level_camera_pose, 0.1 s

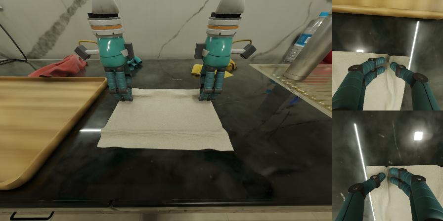R 115 185 279, 1 100 0, 0 0 -100, 9, tips 0 -13 146, 12 12 146, -12 12 146. L -116 185 278, 1 100 1, 1 -1 100, 10, tips 0 14 145, 12 -13 146, -12 -13 146. Base. Head 0 42. Camera 1052, 0 67 74, 100 0 0
R529546320501600500500500400009t500500500i500500500m500500500 L471546320501600501501499600010t500500500i500500500m500500500 B500500500 E500500

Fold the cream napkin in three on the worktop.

R529547319501600500500500400001t500505500i500496500m500496500 L471547319501600500501500600003t500496501i500503500m500504500
